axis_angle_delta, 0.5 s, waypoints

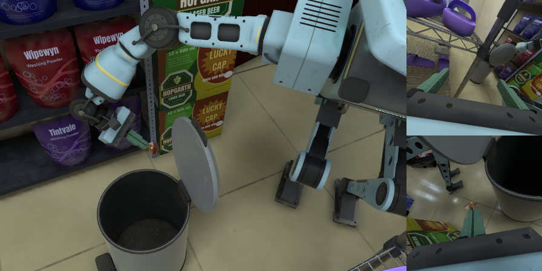R 269 -612 359, -12 74 -66, 95 -11 -29, 2. L 413 128 539, 34 -90 -27, -89 -40 22, 110. Camera 830 -288 1216, -60 -15 -78, -33 94 7

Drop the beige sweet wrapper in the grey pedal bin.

right position: 8.4 -1.9 7.3; rotation: -0.15 -0.13 -0.98 16.7; gripper: 0.0
